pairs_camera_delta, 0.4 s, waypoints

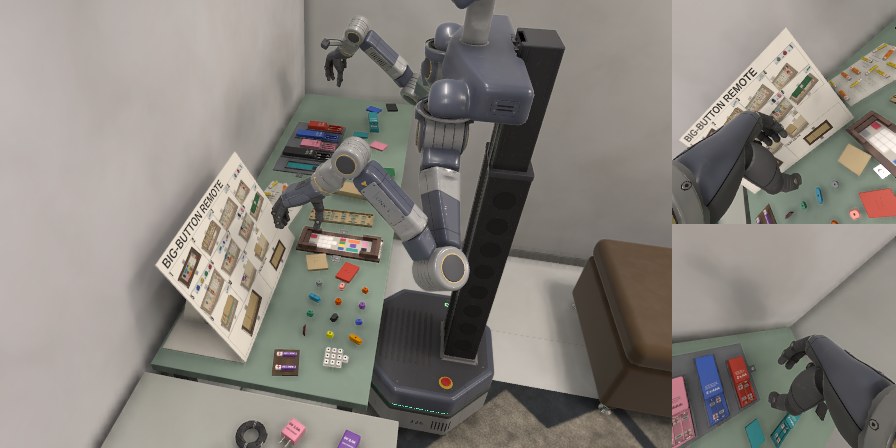R -4 -523 1750, -3 77 64, -47 -57 67, 45, tips 15 17 125, 24 77 126, 6 77 126, -10 40 66, -21 39 59. L -82 -6 1127, -4 77 63, 96 21 -20, 60, tips 15 -9 124, 21 -84 126, 4 -84 125, -12 -85 122, -28 -87 109. Base. Camera 915, 3 -77 -63

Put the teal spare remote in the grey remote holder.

R: position x=+41 y=-57 z=-1 rotation rx=+0.3 ry=-13.3 rz=-11.4 grip=+1 thumb thumb_x=+0 thumb_y=+0 thumb_z=+0 index index_x=+0 index_y=+0 index_z=-1 middle middle_x=+0 middle_y=+0 middle_z=+0 ring ring_x=+0 ring_y=+0 ring_z=+0 little little_x=+0 little_y=+0 little_z=+0 | L: position x=+0 y=+0 z=+0 rotation rx=+0.1 ry=+0.0 rz=+0.0 grip=+1 thumb thumb_x=+0 thumb_y=+0 thumb_z=+0 middle middle_x=+0 middle_y=+0 middle_z=+0 ring ring_x=+0 ring_y=+0 ring_z=+0 | base forward=+0 left=+0 turn_left=+0.0
